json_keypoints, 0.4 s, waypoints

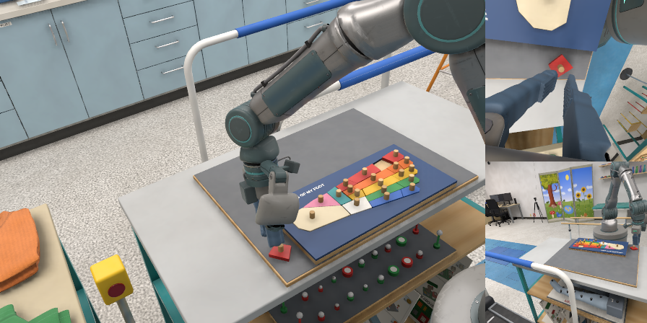R 403 256 869, -23 4 -97, -96 17 23, 17. Base. Camera -133 571 1508, 73 -36 -58, -51 -85 -11
{"arm": {"points": [430.5, 251.4, 985.3, 420.5, 252.9, 864.3, 385.4, 259.2, 872.8]}, "base": [0.0, 0.0, 0.000]}

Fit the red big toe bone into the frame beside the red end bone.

{"arm": {"points": [428.7, 238.1, 967.7, 418.6, 239.4, 846.7, 383.4, 245.3, 855.3]}, "base": [0.1, -0.1, 0.000]}
